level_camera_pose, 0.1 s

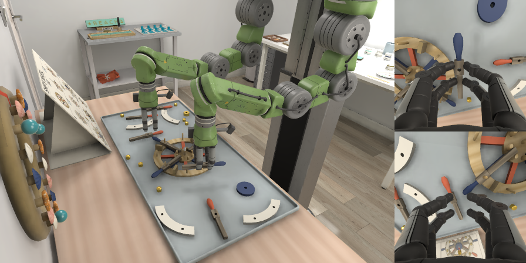R -166 557 917, 0 100 0, 18 0 -98, 24, tips 19 -20 146, 18 20 147, -18 21 147, -18 -20 147. L 34 557 689, 0 100 -1, 13 -1 -99, 12, tips 19 12 147, 18 -17 147, -18 -12 146, -18 11 146. Base. Camera 630, 1 54 84, 100 -3 0
R458639479500600500518500402024t500500500i500500500m500500500r500500500 L508639422500600499513499401012t500500500i500500500m500500500r500500500 B500500500

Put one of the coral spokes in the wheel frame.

R456639481500600500530500405025i500499500 L509639429500600499480500402000t500488495i500518493m500516493r500486493
